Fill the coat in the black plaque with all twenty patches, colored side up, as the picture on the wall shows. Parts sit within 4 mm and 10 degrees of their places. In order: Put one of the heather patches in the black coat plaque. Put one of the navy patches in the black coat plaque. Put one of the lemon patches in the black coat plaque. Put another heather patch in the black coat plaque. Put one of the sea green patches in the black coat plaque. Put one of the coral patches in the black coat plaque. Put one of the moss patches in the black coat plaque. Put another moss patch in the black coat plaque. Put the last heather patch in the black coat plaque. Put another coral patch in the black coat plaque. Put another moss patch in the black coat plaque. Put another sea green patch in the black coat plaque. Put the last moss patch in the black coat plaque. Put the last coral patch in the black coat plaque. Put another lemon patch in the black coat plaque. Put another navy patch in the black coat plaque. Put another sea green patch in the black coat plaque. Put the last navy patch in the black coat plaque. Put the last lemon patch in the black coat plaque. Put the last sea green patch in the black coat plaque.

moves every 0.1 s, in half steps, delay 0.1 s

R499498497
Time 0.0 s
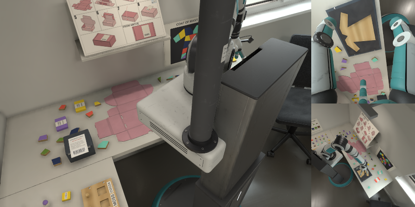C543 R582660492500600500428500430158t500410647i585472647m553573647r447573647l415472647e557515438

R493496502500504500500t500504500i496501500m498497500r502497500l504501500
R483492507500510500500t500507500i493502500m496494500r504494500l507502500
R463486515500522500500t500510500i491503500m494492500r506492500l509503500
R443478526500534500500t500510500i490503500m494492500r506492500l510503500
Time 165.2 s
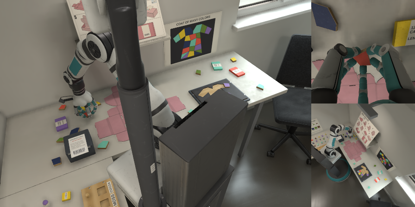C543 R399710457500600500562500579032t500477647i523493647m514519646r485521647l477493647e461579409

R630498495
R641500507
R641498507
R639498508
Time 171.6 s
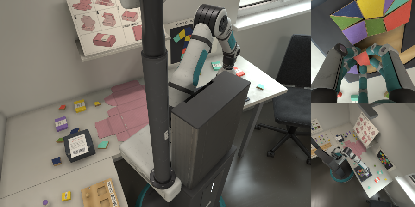C543 R589714507500600500438500578032t500477647i523493647m515519646r485520647l477493647e544583446

Rm500501500r499501500
Rm500502500
Rt500499500i501499500r499501500l499499500
Rt500497500i503498500m502503500r498502500l497499500
Rt500492499i506497499m504505500r497504499l494498499
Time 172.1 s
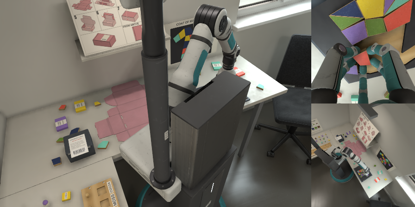C543 R589714507500600500438500578036t500476647i525493647m515521646r484522648l476493647e544583446

Rt500492499i504498499r498503499l495498499
Rt500496500l497499500
Ri501500500m500501500
Rt500501500m499499500
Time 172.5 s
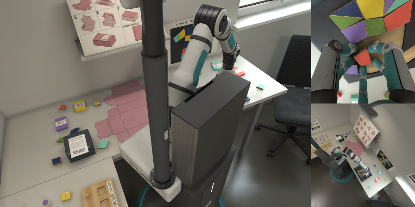C543 R589714507500600500438500578047t500468647i529491646m519525646r482525647l471491646e544583446

hold
Rr500499500
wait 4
R496498499
hold
hold
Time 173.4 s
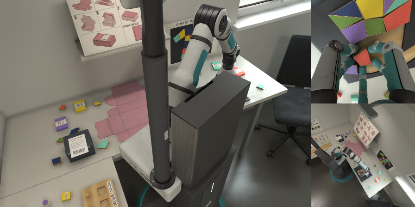C543 R589714507500600500438500578045t500469647i529491646m518524646r482524647l471491647e544583446

R499498497
hold
R498496499494500504500
R500492500484500512500
R500492500475500517500
R498492499473500519500
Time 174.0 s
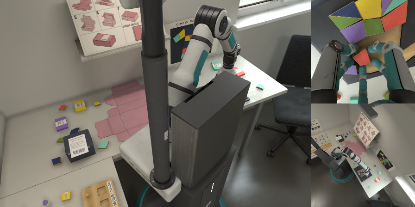C543 R589713507494600492438503578045t500469647i529491646m518524646r482524647l471491647e546587449

R497494497479500514500
R499496491
R500496487
R500498487
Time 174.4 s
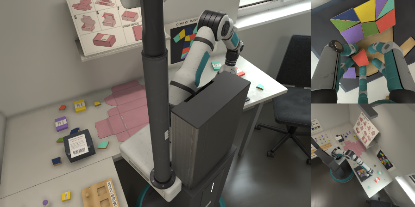C543 R589712506486597480438507578045t500469647i529491646m518524646r482524647l471491647e548591452

R500498487
R500498487
R500498487
R498500487
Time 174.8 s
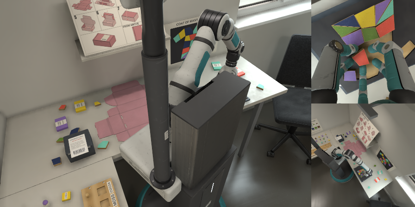C543 R589712503487597480438507578045t500469647i529491646m518524646r482524647l471491647e548589451

R498500487
R499498489
R497498489
R497498491
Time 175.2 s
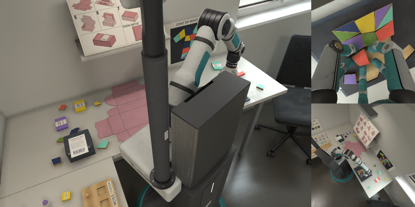C543 R589712501487597480438507578045t500469647i529491646m518524646r482524647l471491647e548588450

R497498495
hold
R501498503
R503498505
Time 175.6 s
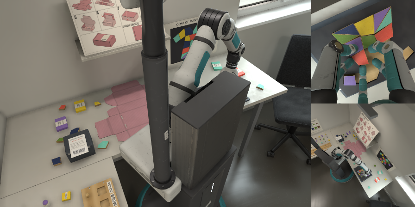C543 R589712500487597480438507578045t500469647i529491646m518524646r482524647l471491647e548588449

hold
hold
R498496499
R498488499
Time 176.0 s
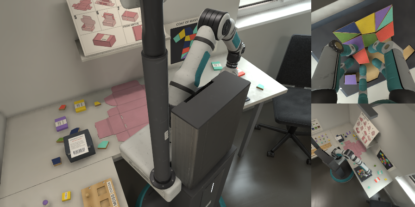C543 R589712501487597480438507578045t500469647i529491646m518524646r482524647l471491647e548588450

R497480501t500498500i502499500m501502500r499502500l499499500
R493480508500496500500
R486486523503492499500t500499500
R474492546506488500500l499500500
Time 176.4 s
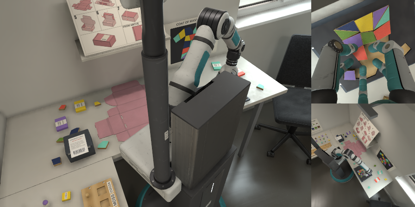C543 R588709503487597480435507576048t500468647i531490646m518526646r481526647l470490647e547587450

R461496569509482499500
R449498591511474497500
R441498605515470499500
R438498612516468497500
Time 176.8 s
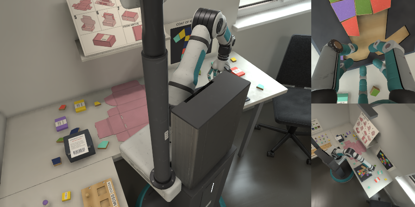C543 R578708522491599487423502564048t500468647i531490646m519526646r481526647l470490647e542590456

R438500612514468496500
R438500612514468496500
R439498609515468494500
R448498595513472494500
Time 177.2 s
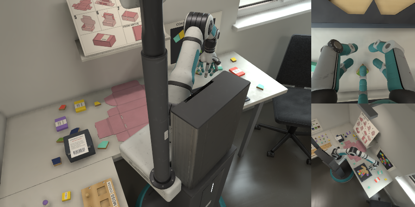C543 R565709547497600495410500543048t500468647i531490646m519526646r481526647l469490647e535598466

R459500575510478495500
R471510550507484498500
R484518530504490499500
R492514512
